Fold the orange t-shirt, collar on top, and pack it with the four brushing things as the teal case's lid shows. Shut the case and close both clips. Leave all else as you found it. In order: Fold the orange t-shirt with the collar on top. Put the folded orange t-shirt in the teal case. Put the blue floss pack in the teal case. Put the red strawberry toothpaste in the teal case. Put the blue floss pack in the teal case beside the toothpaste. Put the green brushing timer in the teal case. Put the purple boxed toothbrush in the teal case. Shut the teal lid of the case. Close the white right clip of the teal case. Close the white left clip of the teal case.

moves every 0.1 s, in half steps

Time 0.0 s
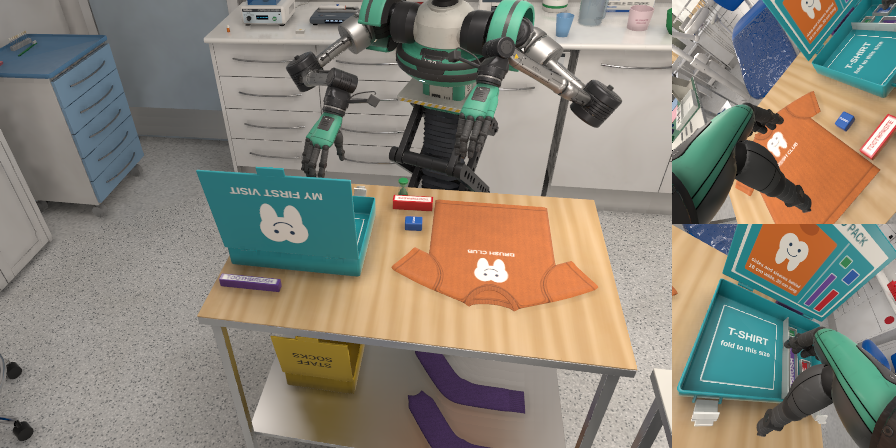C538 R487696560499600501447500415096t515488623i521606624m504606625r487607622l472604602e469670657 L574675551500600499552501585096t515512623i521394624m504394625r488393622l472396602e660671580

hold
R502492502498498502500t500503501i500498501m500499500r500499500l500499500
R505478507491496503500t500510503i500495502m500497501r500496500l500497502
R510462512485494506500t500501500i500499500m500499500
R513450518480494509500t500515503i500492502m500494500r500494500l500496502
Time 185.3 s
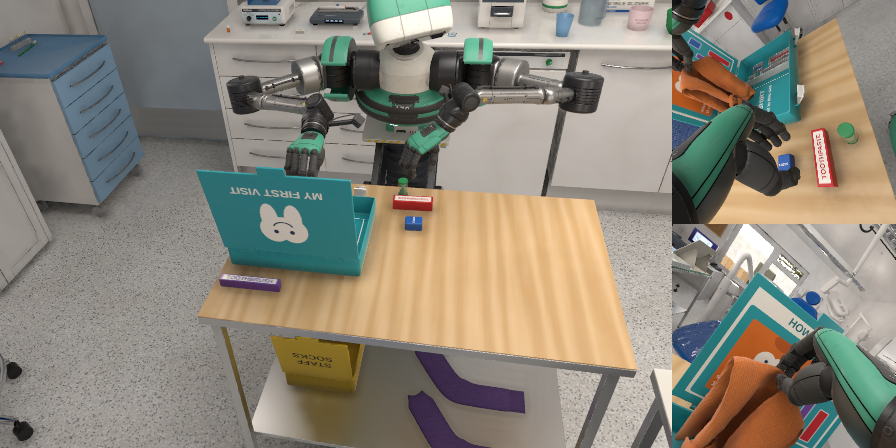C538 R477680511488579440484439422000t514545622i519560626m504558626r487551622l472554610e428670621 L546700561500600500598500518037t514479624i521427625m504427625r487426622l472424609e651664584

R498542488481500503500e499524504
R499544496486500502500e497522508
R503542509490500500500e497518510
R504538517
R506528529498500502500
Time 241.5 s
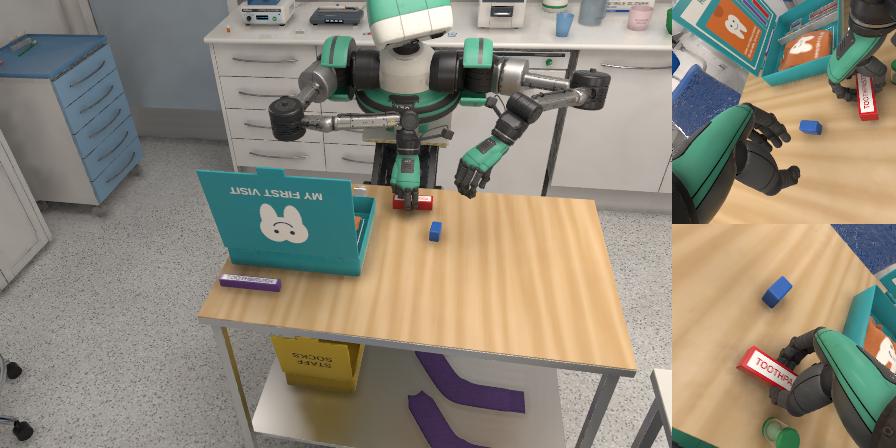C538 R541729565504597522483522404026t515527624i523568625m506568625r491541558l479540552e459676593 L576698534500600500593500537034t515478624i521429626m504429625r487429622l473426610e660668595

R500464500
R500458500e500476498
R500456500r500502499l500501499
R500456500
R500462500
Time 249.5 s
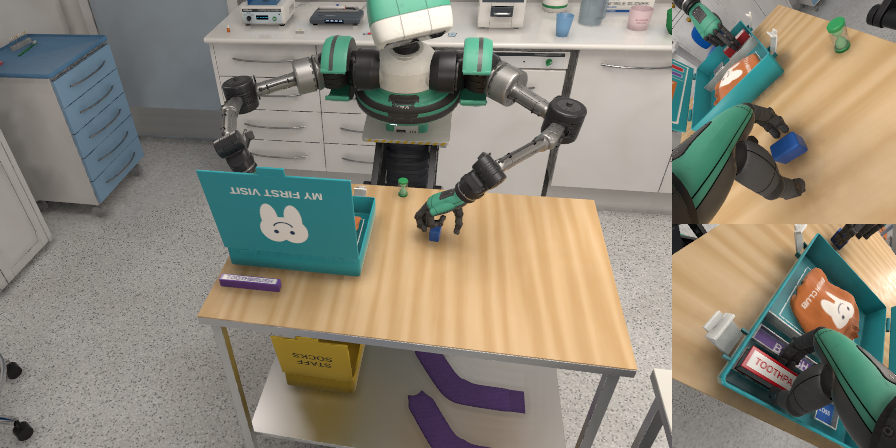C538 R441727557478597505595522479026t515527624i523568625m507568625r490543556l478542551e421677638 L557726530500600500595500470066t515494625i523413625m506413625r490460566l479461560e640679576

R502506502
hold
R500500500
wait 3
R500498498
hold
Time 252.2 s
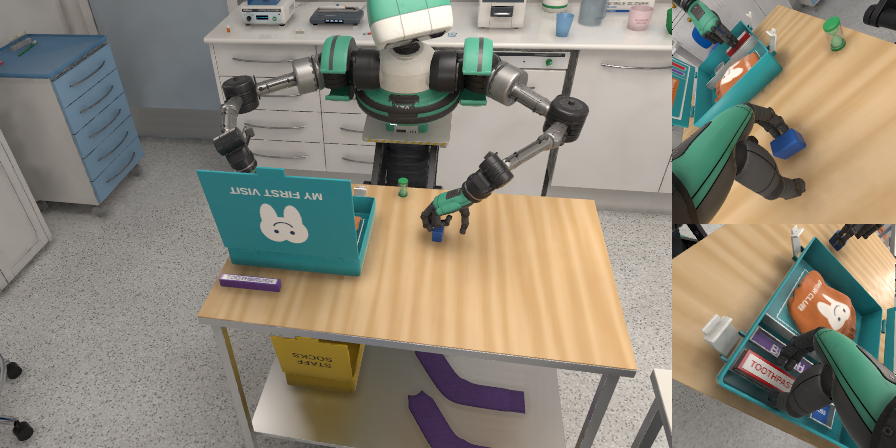C538 R441724556478597505595522479032t515524624i524571625m507571625r490543556l478542551e421677638 L561725529500600500595500470066t515494625i523413625m506413625r490460566l479461560e641679577

R500474500r500499504l500499503 L513492496
R502476500r500497505l500498503 L513492496
R502476500t500499500i500501500r500499506l501498505 L513494496
R502476500l501499503 L512494498
R502474500r500500504l500500503 L512496498
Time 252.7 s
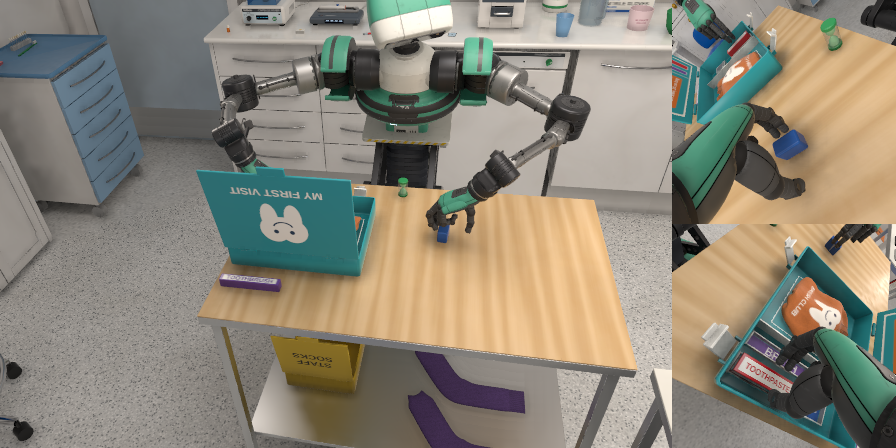C538 R441718556478597505595522479033t515523624i524571625m507571625r490540563l478540556e421676637 L564724528500600500595500470066t515494625i523413625m506413625r490460566l479461560e642678577

R502474500m500501501l500500502 L512496498
R504474503r500500502 L513496496
R504476503498502498500 L510494498
R506476503498504498500r500500501l501500501 L509492497
R506476503499506496500 L504488499
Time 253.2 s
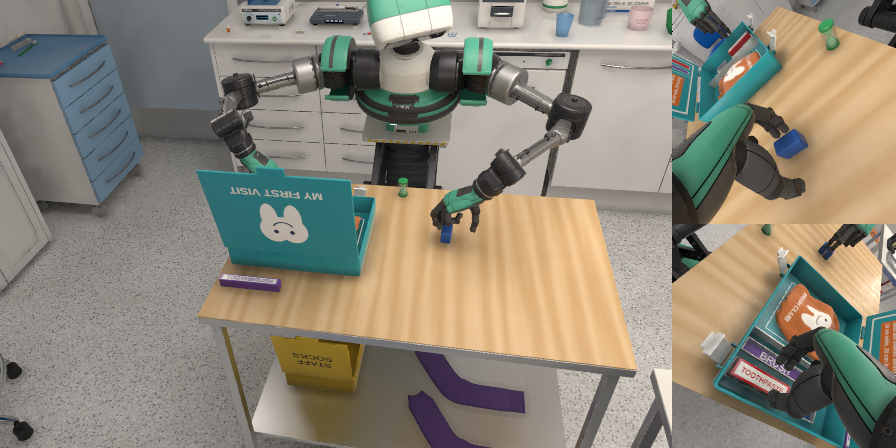C538 R442712557479598505595521478034t515523624i524571625m507572626r490540566l478539558e421674637 L567723528500600500595500470066t515494625i523413625m506413625r490460566l479461560e643678578

R508478503499506496500 L504484499
R504486503l500500501
R502494502500502498500
hold
hold
L500498500
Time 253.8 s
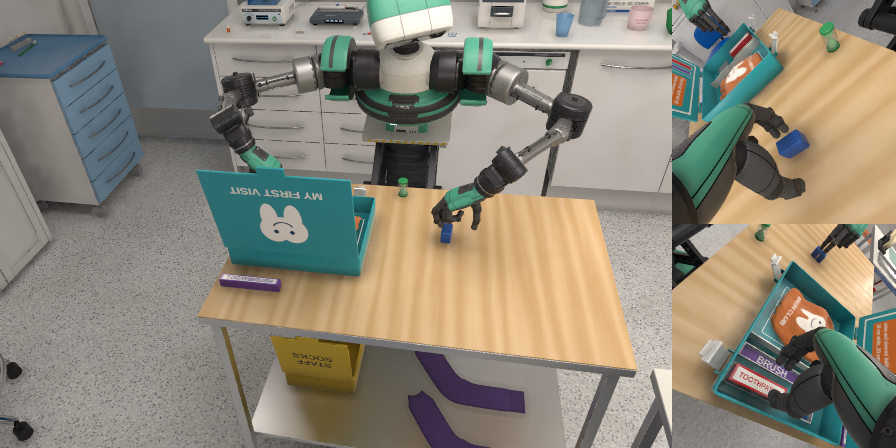C538 R443709557482598505595519475034t515523624i524571625m507572626r490540566l479539560e421674638 L567721527500600500595500470066t515494625i523413625m506413625r490460566l479461560e644678578

hold
hold
L500498500
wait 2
L498494502498492500500e508490503
Re498492500 L495488503496486501500
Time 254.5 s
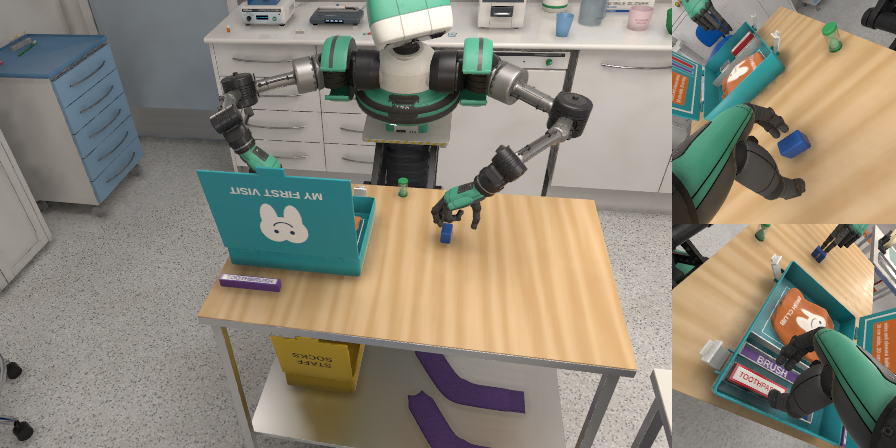C538 R443709557482598505595519475034t515523624i524571625m507572626r490540566l479539560e421674638 L567720527500600500596499473066t515494625i523413625m506413625r490460566l479461560e644677578

L493482505496476501500
L493478505496470501500
L493476505494466501500
L491478505492464501500
L491484505492462499500
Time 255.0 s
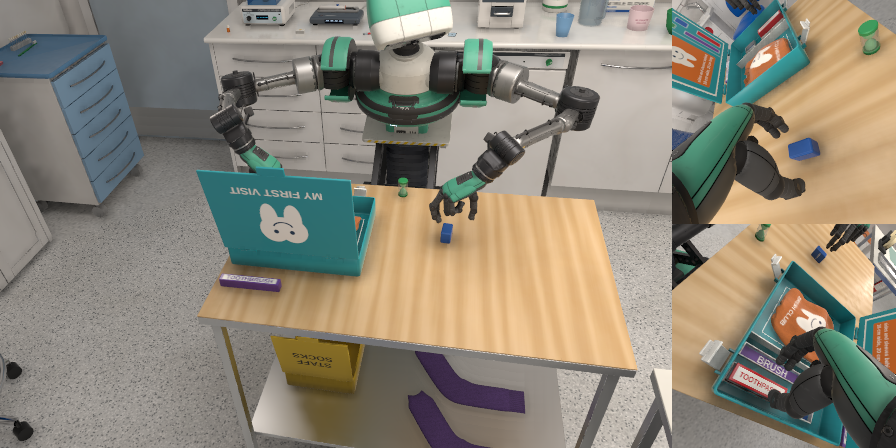C538 R443709557482598505595519475034t515523624i524571625m507572626r490540566l479539560e420673638 L565715528500600495600500499066t515494625i523413625m506413625r490460566l479461560e649675583

L493490503492462499500
L493494505490464497500
L493498505487464494500e510484512
L491500505483466491500
L491500503483466491500
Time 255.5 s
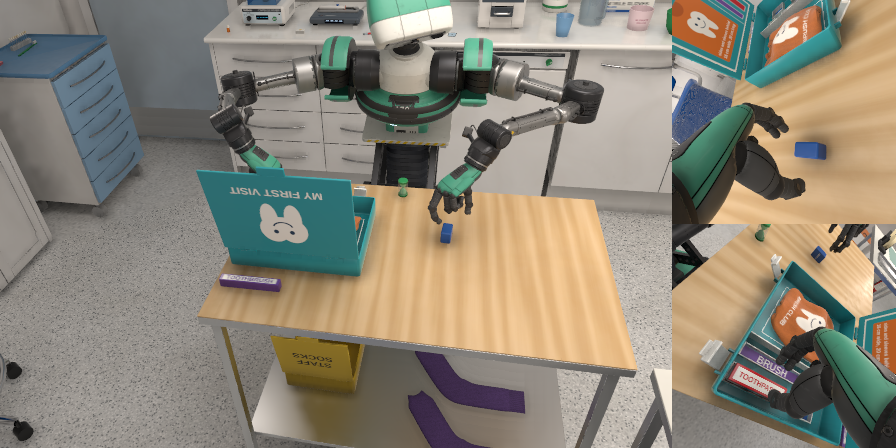C538 R443709557482598505595519475034t515523624i524571625m507572626r490540566l479539560e420673638 L563714529508599485595497530066t515494625i523413625m506413625r490460566l479461560e653672586

L491502505483466491500
L491500503483466491500
L493500503483466491500
L493500503483464491500
L493500503483464489500
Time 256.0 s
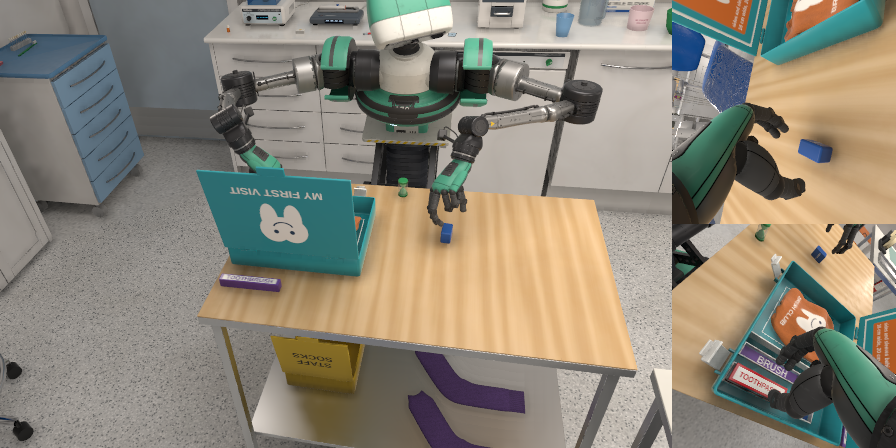C538 R443709557482598505595519475034t515523624i524571625m507572626r490540566l479539560e420673638 L562715529521595476581497558066t515494625i523413625m506413625r490460566l479461560e651671584

L491500503483466489500
L494502501483466491500
L493502503483466491500e466496471
L494504501486466488500
L492504501488466484500
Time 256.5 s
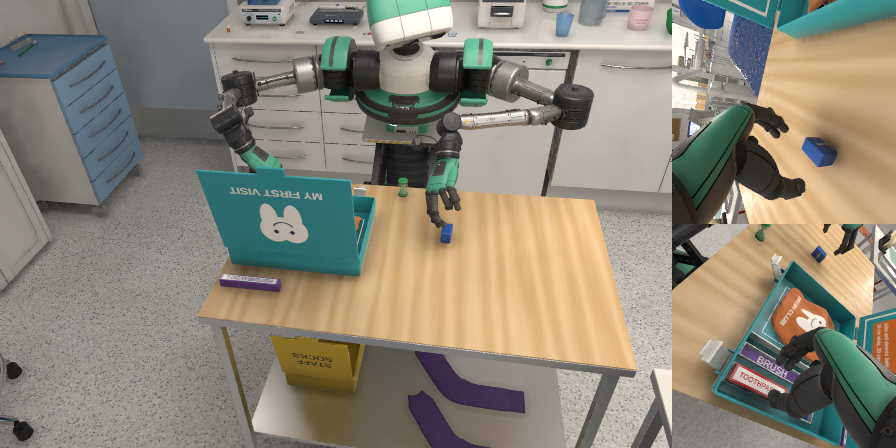C538 R443709557482598505595519475034t515523624i524571625m507572626r490540566l479539560e420673638 L561715529537589473561499580066t515494625i523413625m506413625r490460566l479461560e644671577

L494510499489466482500
L494514501489468480500
L494518501491468480500
L494520501491468480500t500499500i500501500m500501500
L496524499490472484500t500497500i500503500m500502500
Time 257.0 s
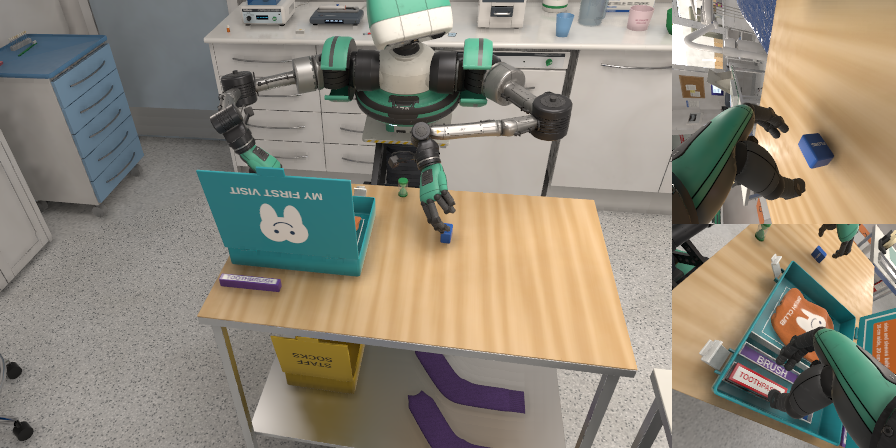C538 R443709557482598505595519475034t515523624i524571625m507572626r490540566l479539560e420673638 L560719529557580479536499593065t515493625i523413625m506413625r490460566l479461560e628672568

L498526500492478487500t500499500i500502500
L500532500t500498500i500502500e471508492
L500538500t500493500i500504500m500504500r500499498l500500498
L500536500500500500500t500500499i500501500m500501500r500499500l501500500
L502530502t500494500i500504500m500504500r500500499l500500499
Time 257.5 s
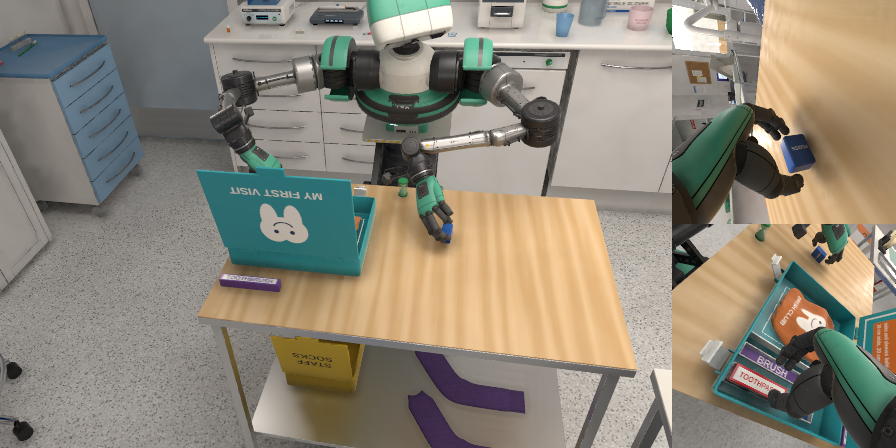C538 R443709557482598505595519475034t515523624i524571625m507572626r490540566l479539560e420673638 L560727529562577482528500596057t515489624i523417625m506416625r490460565l479461559e621675566

L500516500t500503500i500499500m500499500r500500501l500500501
hold
Lt500503500
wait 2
Lt500498500i500501500m500501500
L500502502t500493500i500504500m500504500r500500499l501500499
Lt500496500i500503500r500500501l501500500
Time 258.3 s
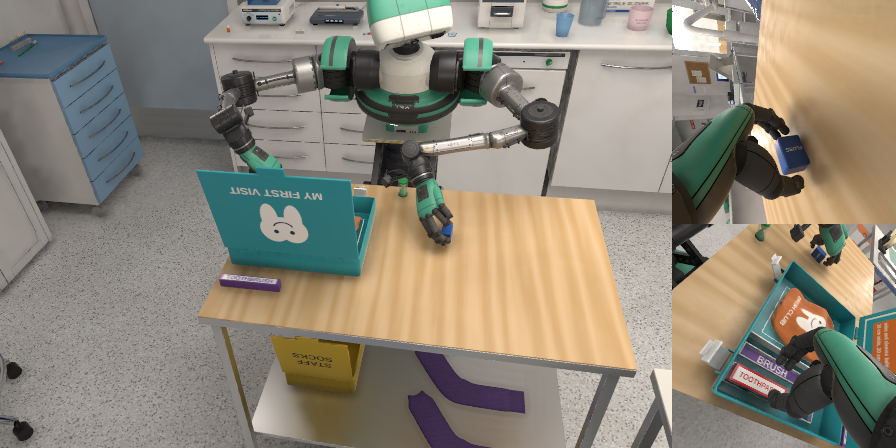C538 R443709557482598505595519475034t515523624i524571625m507572626r490540566l479539560e420673638 L560729529562577482529500596056t515489625i523417625m506417625r490460566l478461559e621676566

L498504502t500494500i500503500r501500500
Lt500501500i500501500r500500501
hold
hold
Lt500497500i500503500m500503500
Lt500495500i500505500m500505500
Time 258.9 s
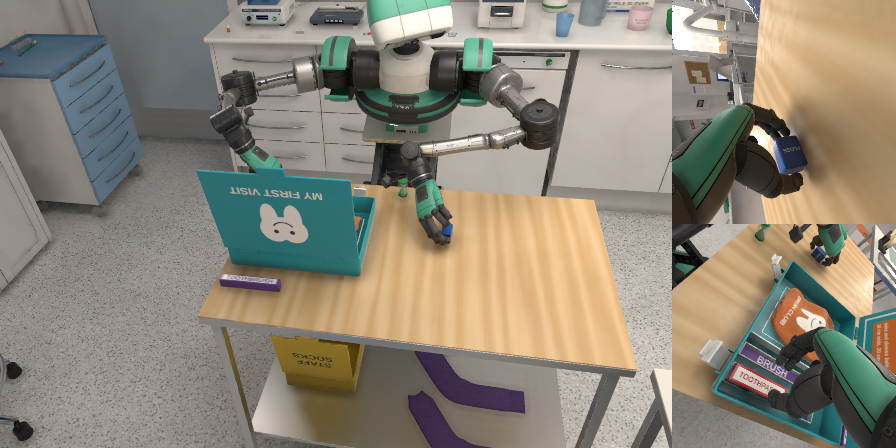C538 R443709557482598505595519475034t515523624i524571625m507572626r490540566l479539560e420673638 L560729529562577482529500596051t515486625i523420625m506420625r490460566l479461560e621677566

Lm500505500
Lt500495500i500505500m500505500
Lt500501500i501500500m500505500
Lt500494499i500502500m500502499r500500499
Lt501487497i500505499m500504498r500500497l500500498
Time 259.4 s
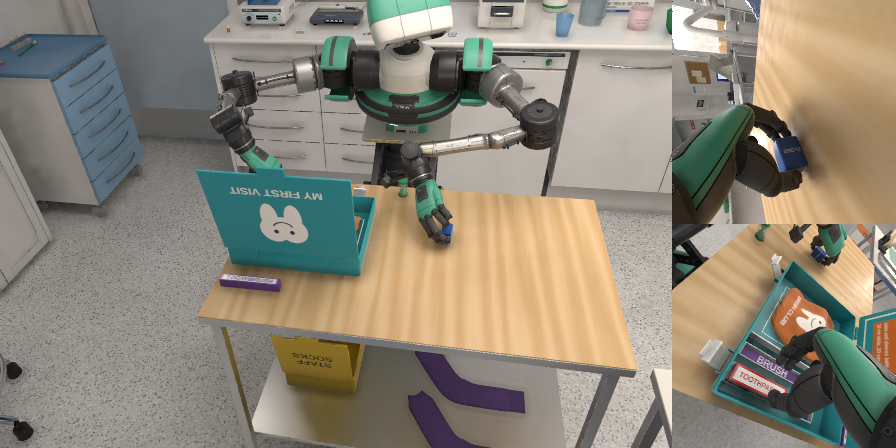C538 R443709557482598505595519475034t515523624i524571625m507572626r490540566l479539560e420673638 L560729529562577482529500596043t515483625i524425625m506425625r490460566l479461559e621677566

Lt501480496i499508499m500506498
Lt501483497m500508498r500500497l501500497
Lt501483497i499510498m500510498r500500497
Ll501499497
Lr500500497
hold
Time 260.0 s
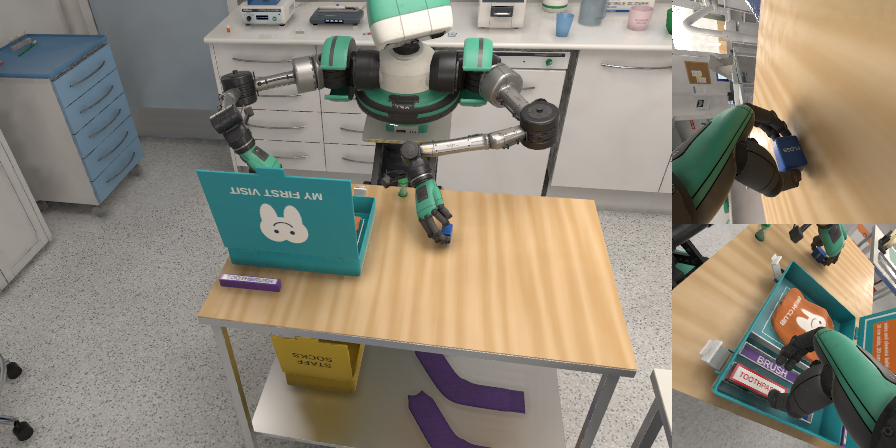C538 R443709557482598505595519475034t515523624i524571625m507572626r490540566l479539560e420673638 L560729529562577482529500596041t515481624i524426625m506425625r490460560l479460555e621677566

Lm500508498r500499497l500500498
L502496500502500502500
L504494499503500509500
L506490499505500519500r500499498l500499498
L508488499508500528500
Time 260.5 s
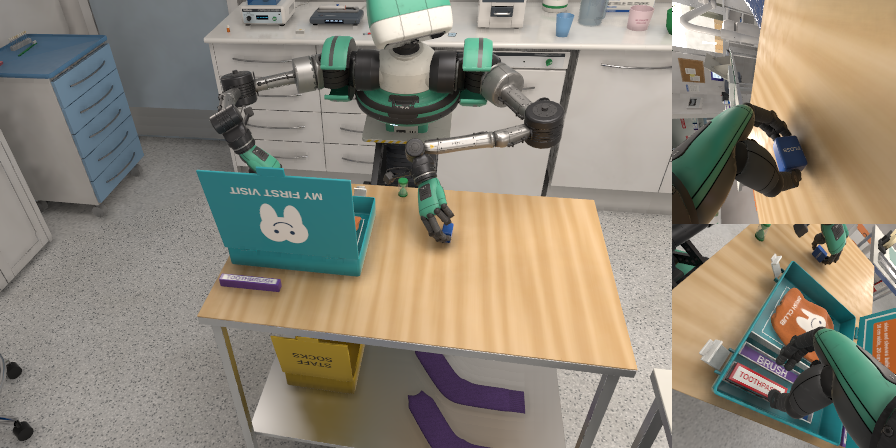C538 R443709557482598505595519475034t515523624i524571625m507572626r490540566l479539560e420673638 L560728529555582484529500596041t515481624i524426625m507425625r490459557l479460552e624677567

L510488498509498532500
L510492498511498534500r499499499l500499499
L510494498511500536500
L510492498512500538500e558496533
L512494498512500538500
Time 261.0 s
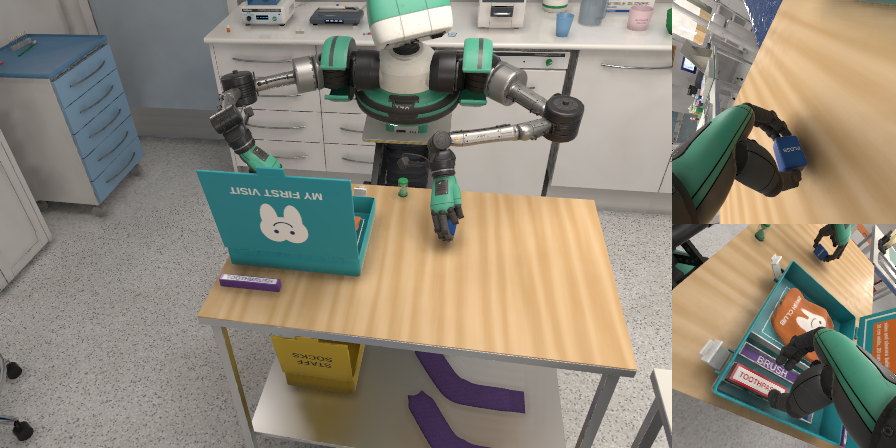C538 R443709557482598505595519475034t515523624i524571625m507572626r490540566l479539560e420673638 L562727529528596492528499596041t515481624i524426625m507425625r490458556l478458551e638677574

L510494498512500538500
L512498498510500538500
L513498496510500540500
L512500498510500538500
L510502498512500538500
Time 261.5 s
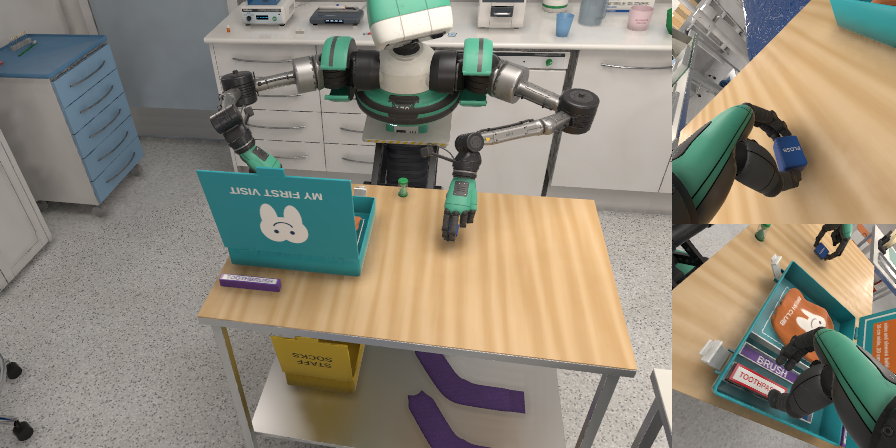C538 R443709557482598505595519475034t515523624i524571625m507572626r490540566l479539560e420673638 L563727528496600501529500596041t515481624i524426625m507425625r490458556l478458551e651678584

L510504498512500538500
L511504496512498538500
L510504498510498538500
L510506498510498538500
L510506498510500538500
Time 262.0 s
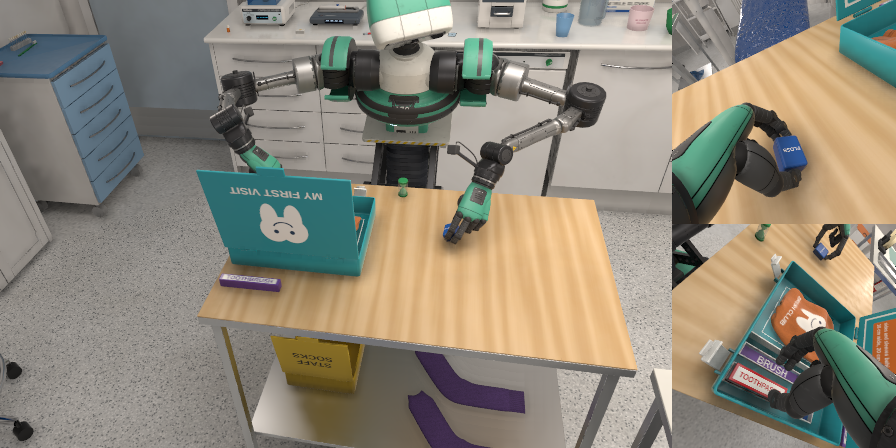C538 R443709557482598505595519475034t515523624i524571625m507572626r490540566l479539560e420673638 L565728528464593511528500596041t515481624i524426625m507425625r490458556l478458551e659678594

L510506498511500536500
L508508499510500530500
L506506499507500523500
L504504499504500515500
L502502500503500509500
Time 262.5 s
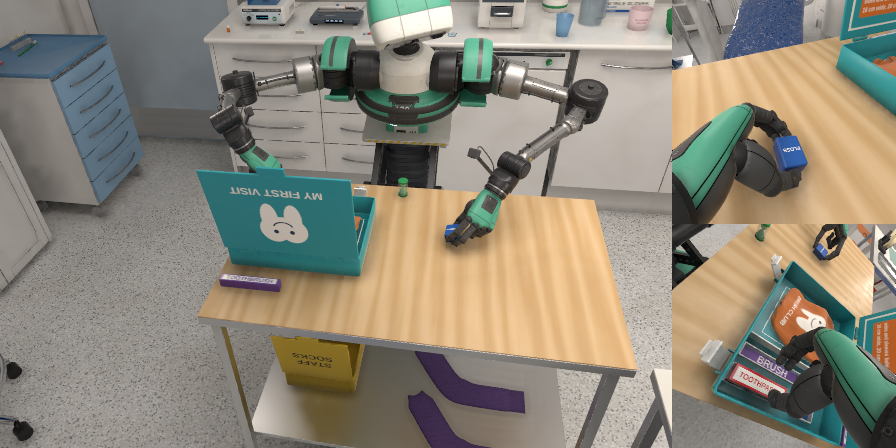C538 R443709557482598505595519475034t515523624i524571625m507572626r490540566l479539560e420673638 L566729528446582516529500596041t515481624i524426625m507425625r490458556l478458551e662678599

hold
hold
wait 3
Lt503482497i499508499m499509498r500499499
hold
L500500500
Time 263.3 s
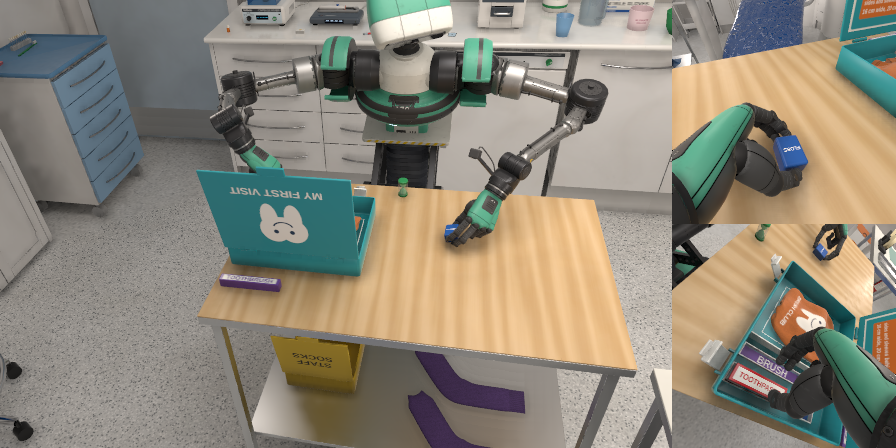C538 R443709557482598505595519475034t515523624i524571625m507572626r490540566l479539560e420673638 L566729528445582517529500596041t517481624i524425625m506425625r490457556l478458551e662678599

hold
Lt500483496i499509498
hold
Lt500491499i500505500m500504499
Lt501500500i500499500m500499500
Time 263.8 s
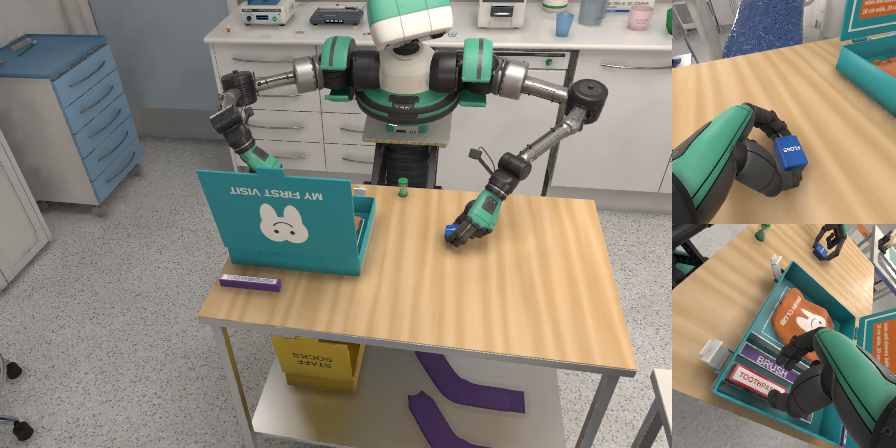C538 R443709557482598505595519475034t515523624i524571625m507572626r490540566l479539560e420673638 L566729528445582517529500596042t516482624i524425626m506425625r490457556l478458551e662679599

Lt501501500
Lt501501500i500498500m500498500
Lt500502500i500498500m500498500
Lt500502500i500497500m500497500
Lt499507500i500493500m500493500r500501504l500501503
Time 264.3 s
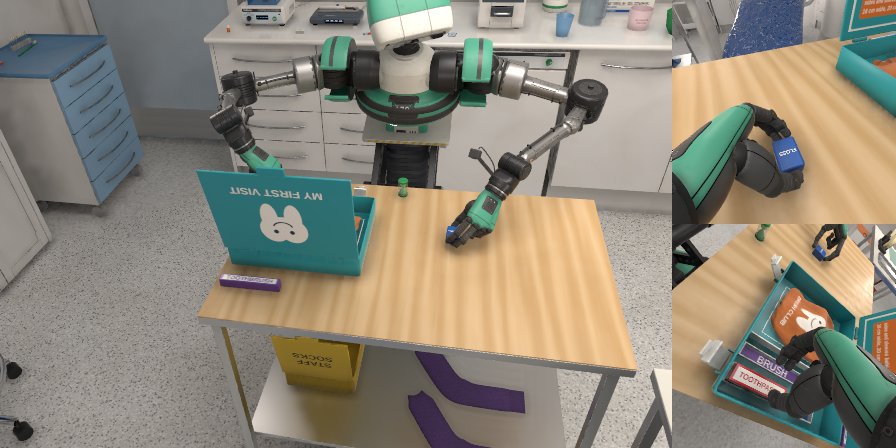C538 R443709557482598505595519475034t515523624i524571625m507572626r490540566l479539560e420673638 L566729528445582517529500596048t517485625i524421625m506422626r490457556l478458551e662679599

Lt499506500i500495500m500494500
Lt499504500r500502507l501502506
Ll500501504
Lt499500500r500500504l500500503
Lr500500502l500500502
Lr500500502
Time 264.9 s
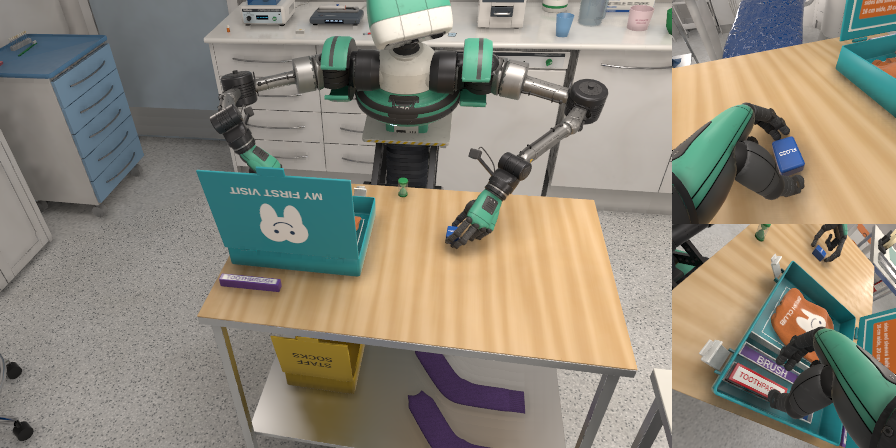C538 R443709557482598505595519475034t515523624i524571625m507572626r490540566l479539560e420673638 L566729528445582517529500596058t515490625i524417625m506416626r490459564l478460558e662679599

hold
Lr500500502l501500501
Lr500501501
L498498502497500493500
L496496501496500485500t500501500i500499500m500499500l500501501
L491492503493500477500
L491490503492500472500t500502500i500498500e487492478
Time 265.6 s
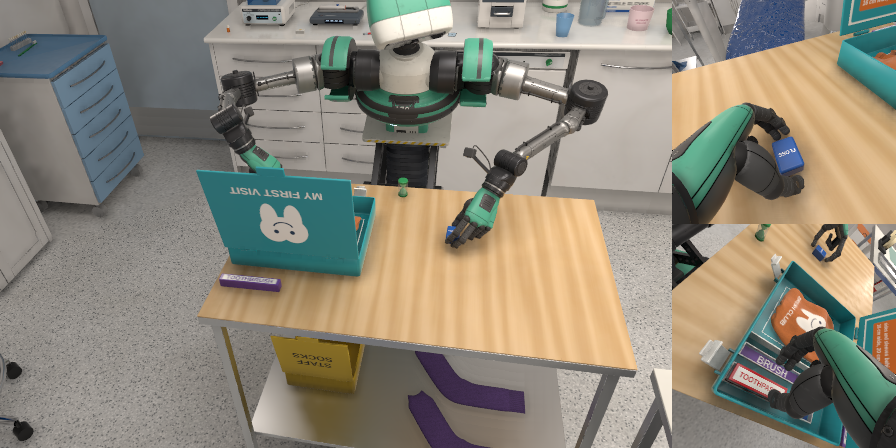C538 R443709557482598505595519475034t515523624i524571625m507572626r490540566l479539560e420673638 L565728528452587515529499596059t515490625i524416625m506416626r490460566l478461559e661678598

L490490502489500468500m500499500
L490492502489500464500
L490494502490500462500
L491496503489500464500
L491496503489502466500
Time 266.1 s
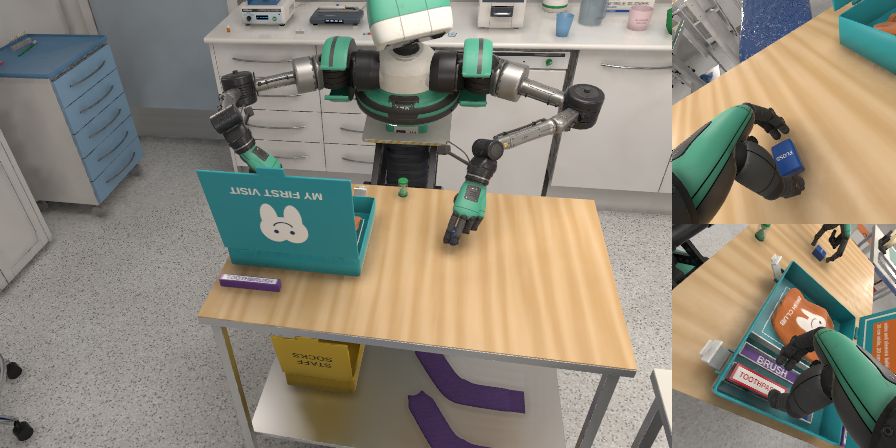C538 R443709557482598505595519475034t515523624i524571625m507572626r490540566l479539560e420673638 L564727528480598506528500596061t515491625i524415625m506415625r490460566l478461560e656678590

L493498503491502468500
L494498501492500472500
L496500501493500479500
hold
L500498500499500496500
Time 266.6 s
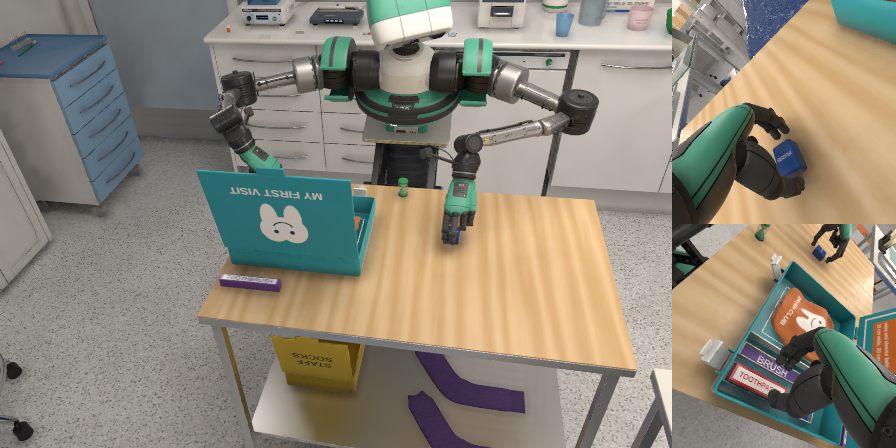C538 R443709557482598505595519475034t515523624i524571625m507572626r490540566l479539560e420673638 L563727528500600500528500596061t515492625i524415625m506415625r490460566l478461560e650678584

hold
hold
hold
L502504502t500498500i500501500m500501500
L504508501t500492500i500504500m500504500r500499499l501499498
L506510501t500499500i500501500m500501500r500499500l501500500
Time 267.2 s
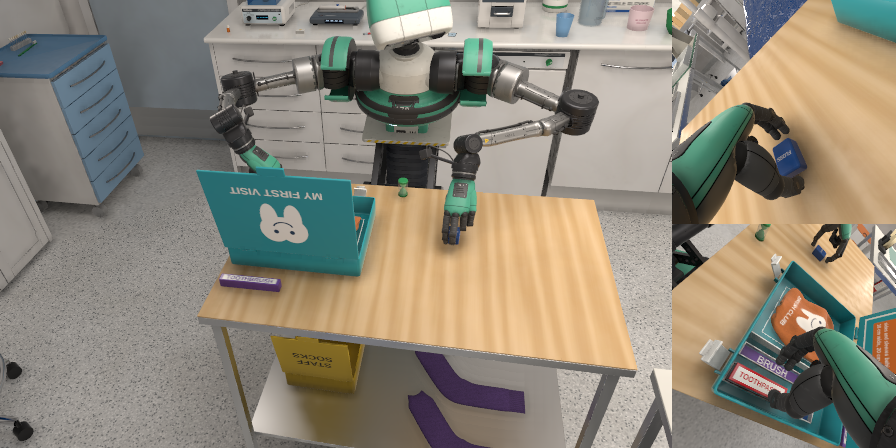C538 R443709557482598505595519475034t515523624i524571625m507572626r490540566l479539560e420673638 L564728528500600500528500596058t515489625i524416625m506416626r490460566l479461559e650678584

L504508501t500494500i500503500m500504500r500500499l500500499
L504508501t500501500m500502500r500500501l500500501
L504508501t500495500i500503500m500503500
Lt500501500i500501500m501500500
L502502500
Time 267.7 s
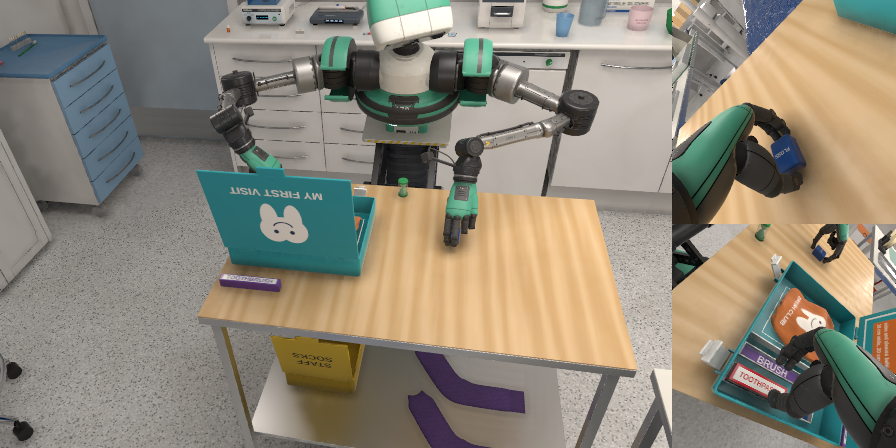C538 R443709557482598505595519475034t515523624i524571625m507572626r490540566l479539560e420673638 L565730528500600500528500596050t515485625i524420626m506420626r490460566l479461560e651679585

Lm500499500
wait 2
Lt500495500i500505500m500505500
hold
Lt500495500i500505500m500505500
Lt500495500i500505500m500505500
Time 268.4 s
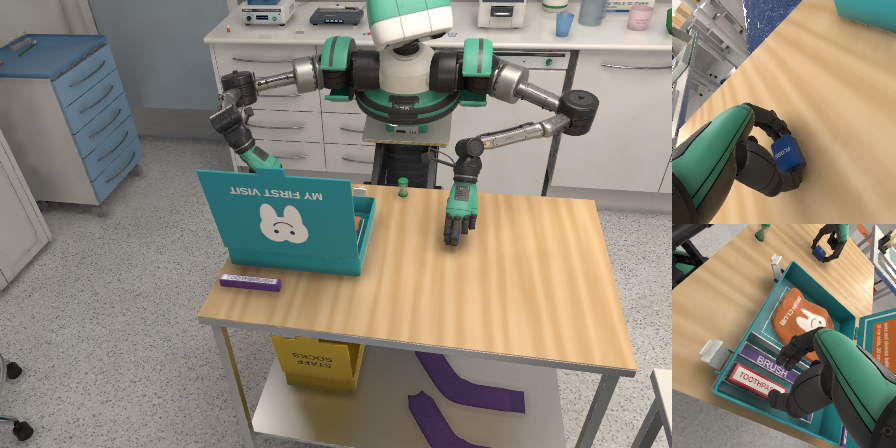C538 R443709557482598505595519475034t515523624i524571625m507572626r490540566l479539560e420673638 L565730528500600500528500596044t515483625i524424626m506424626r490460566l479461560e651679585

Lt500500499i500501500m500503500
Lt500496499i500502499m500502499r500500499l500500499
Lt501490498i499504499m500503498r500500497l500500497
Lm500503499l501500497
Lr500500497
Lm500504499r500500497l501499498
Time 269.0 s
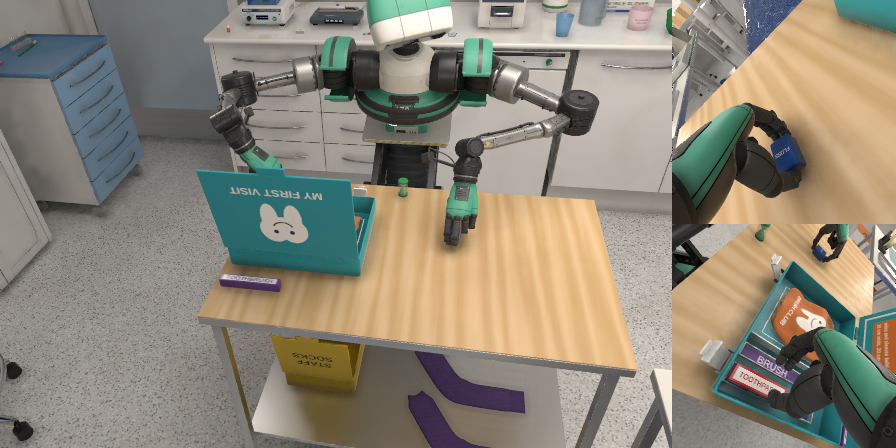C538 R443709557482598505595519475034t515523624i524571625m507572626r490540566l479539560e420673638 L565730528500600500528500596042t515482624i523425625m506425625r490460563l479461557e651679585

Lt500492499l501500498
Lr500500497l500500498
Lr500500497l500500498
L500498500
L500494500r500499497l500499498
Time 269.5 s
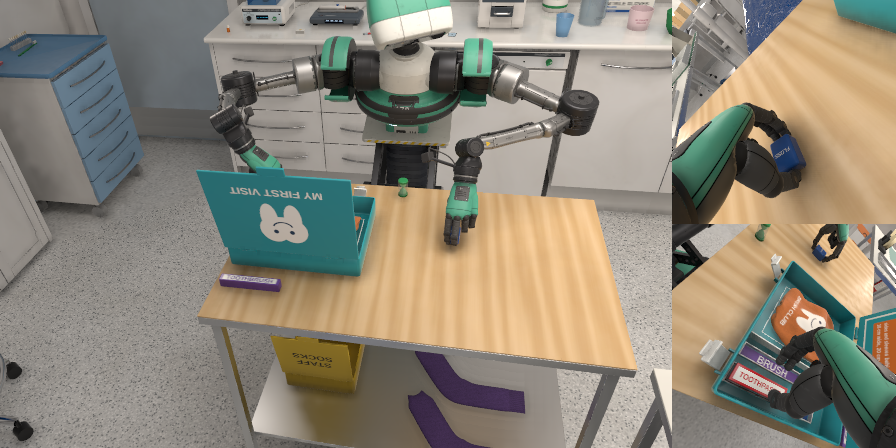C538 R443709557482598505595519475034t515523624i524571625m507572626r490540566l479539560e420673638 L565730528500600500528500596042t515482624i523425625m506425625r490460559l479460554e651679585

L500488500
L500482500
L500478502r500499499l500499499
L500476502
L500476500
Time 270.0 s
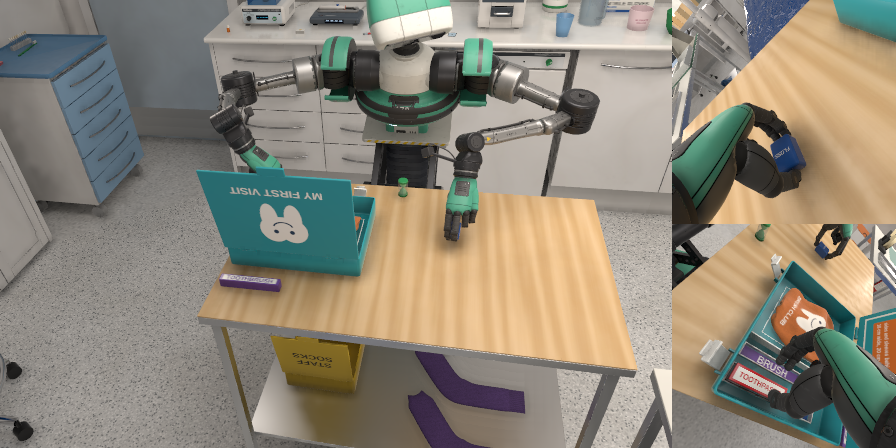C538 R443709557482598505595519475034t515523624i524571625m507572626r490540566l479539560e420673638 L565726528500600500528500596042t515482624i523425625m506425625r490458557l478459552e651678584

L500480498r499499499
L500484500
hold
hold
hold
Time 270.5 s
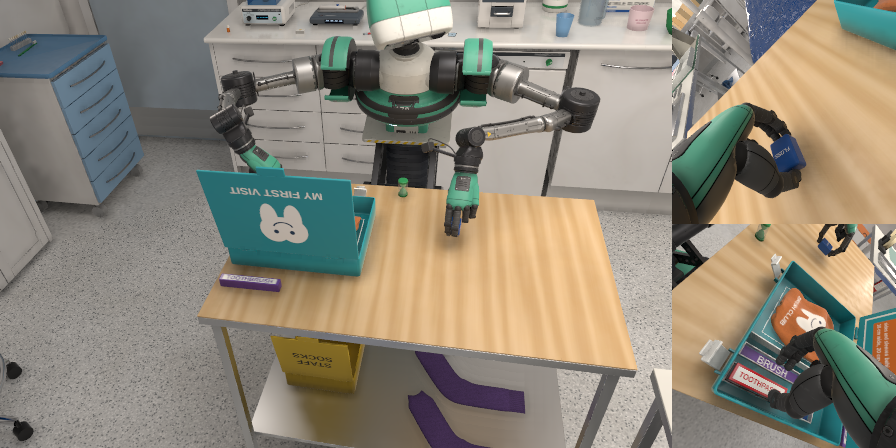C538 R443709557482598505595519475034t515523624i524571625m507572626r490540566l479539560e420673638 L565723528500600500528500596042t515482624i523425625m506425625r490458556l478458551e651677584

L500490500e496490497
L498480498498498500500
L494468497498496502500
L492464497498496502500
L493458495496494501500
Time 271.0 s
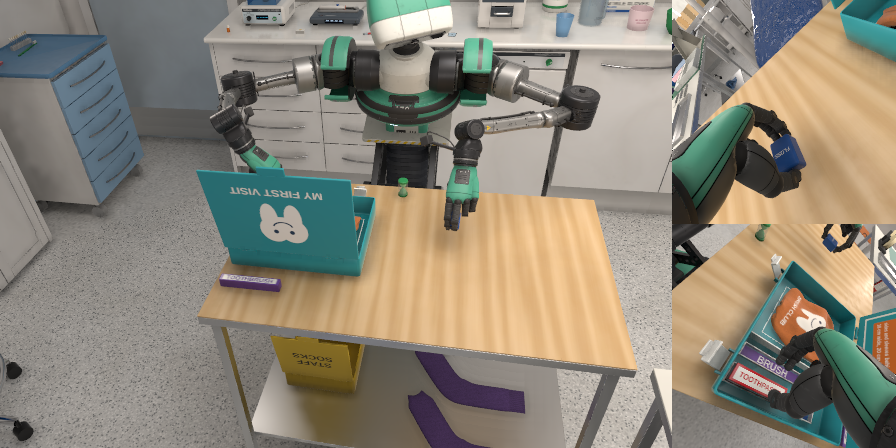C538 R443709557482598505595519475034t515523624i524571625m507572626r490540566l479539560e420673638 L564717527499600499526502597042t515482624i523425625m506425625r490458556l478458551e650675583

L495460495
L494466499498496500500
L496474499
L498486500498498500500
hold
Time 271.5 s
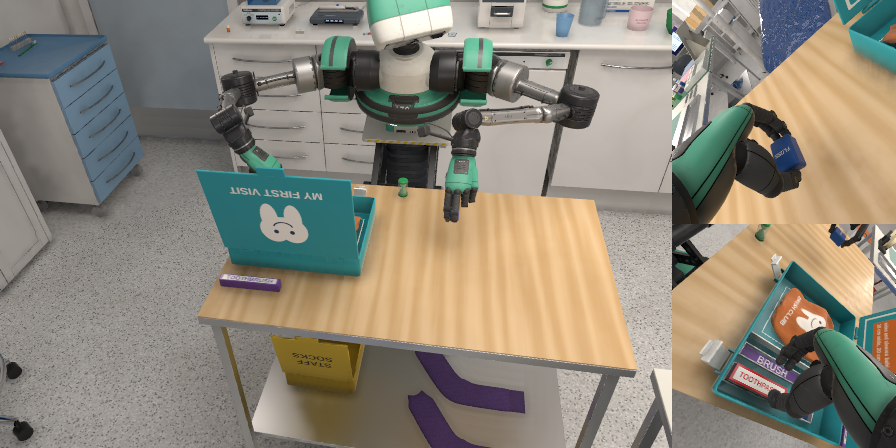C538 R443709557482598505595519475034t515523624i524571625m507572626r490540566l479539560e420673638 L563710527499600497523504597042t515482624i523425625m506425625r490458556l478458551e649673582

hold
hold
B500497500
B500490500
B501479501
B502467501
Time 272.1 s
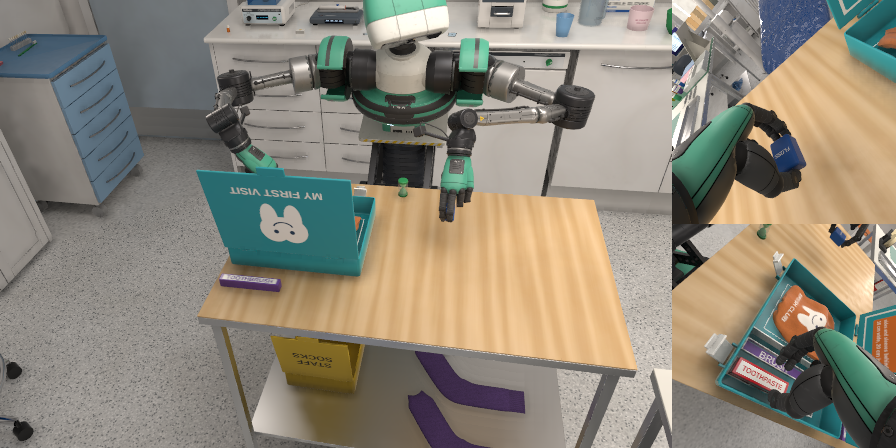C538 R439709558481598505595520475034t515523624i524571625m507572626r490540566l479539560e417673639 L558710528499600496523504597042t515482624i523425625m506425625r490458556l478458551e645673583

B502456501
B502447501
B503441502
B504436502
B503433502
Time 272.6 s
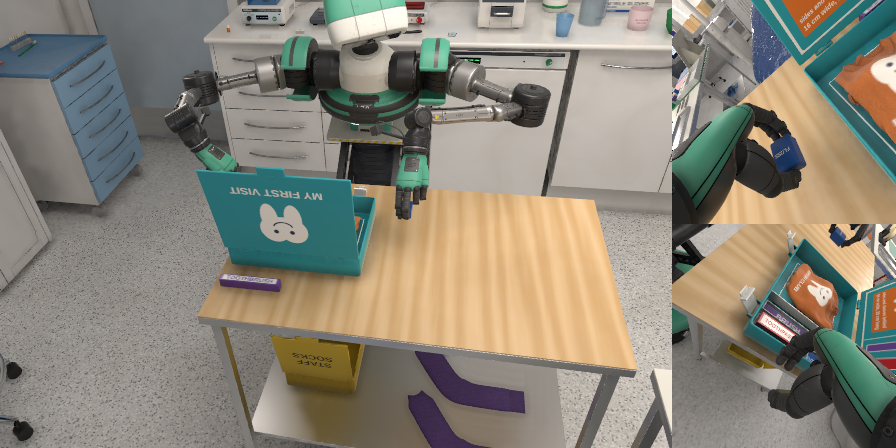C538 R411709562481598505595519475034t515523624i524571625m507572626r490540566l479539560e391673642 L531710532499600496523504597042t515482624i523425625m506425625r490458556l478458551e620673587

B503432501
B503435501
B503439501
B503445502
B502453502
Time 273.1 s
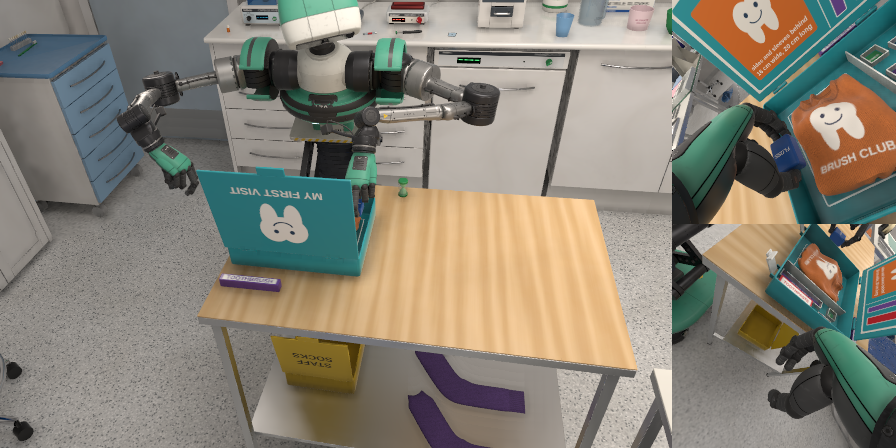C538 R381709566482598505595519476034t515523624i524571625m507572626r490540566l479539560e360673646 L501710537500600496522504597042t515482624i523425625m506425625r490458556l478458551e589673592

B502464501
B501475500
B501487500
hold
hold
